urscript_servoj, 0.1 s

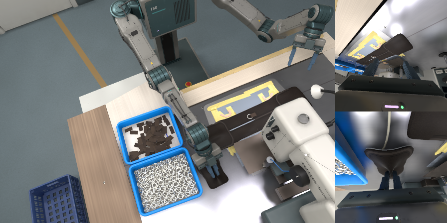R joints 77 -6 29 0 -67 -2, 955 -145 38, 62 8 -78, -12 99 0, 10. L joints 58 30 88 58 -113 -26, 697 376 148, 46 -43 -78, 69 72 0, 70. Torso joints 475. Camera 1134 -291 1090, -44 6 -89, 36 92 -12
servoj([1.3448, -0.1061, 0.5081, -0.0037, -1.1736, -0.0293]) # right
rq_move(232) # right
servoj([1.0137, 0.5299, 1.5296, 1.0069, -1.9756, -0.4582]) # left
rq_move(93) # left
set_torso([0.475])

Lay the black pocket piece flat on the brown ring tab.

servoj([1.3681, -0.1175, 0.5632, 0.0308, -1.2490, -0.0889]) # right
rq_move(242) # right
